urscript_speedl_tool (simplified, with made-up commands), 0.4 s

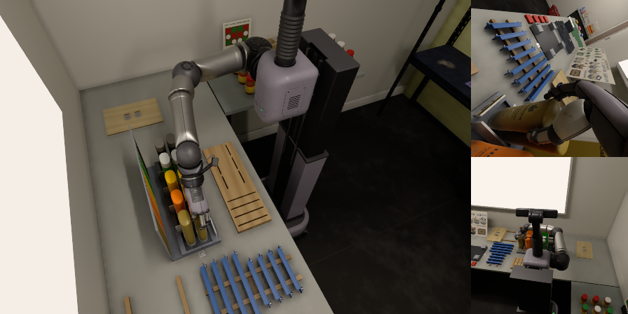R -98 805 384, -16 99 -6, 39 1 -92, 55, tips 13 5 105, 21 71 106, 5 73 106, -8 36 47. Base. Camera 955, 1 80 60, 100 -1 0

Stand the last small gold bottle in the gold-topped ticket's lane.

speedl(in_tool([-0.004, 0.001, -0.025, 0.00, 0.00, 0.00]), a=5)
rq_move(69)
set_thumb([0.000, 0.007, 0.000])
set_index([-0.003, 0.000, 0.000])
set_middle([0.000, -0.007, 0.000])
set_ring([0.000, -0.002, 0.012])
set_base([0.000, 0.000, 0.000])
